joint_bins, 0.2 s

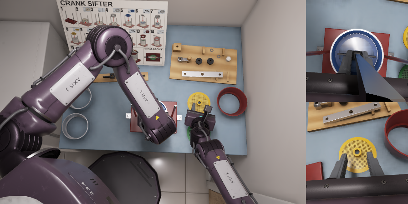R joints 73 17 -125 78 -3 -25 -77, 574 30 52, 57 42 -71, 59 -81 -1, 40. L joints 93 9 -133 106 -67 -23 55, 406 133 95, 28 29 -91, 73 -69 0, 19. Torso joints 905. Base. Camera 272 -22 1109, 16 18 -97, 75 -66 0

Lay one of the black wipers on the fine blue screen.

128 128 128 128 128 128 128 92 128 128 128 128 128 128 128 80 128 128 128 128
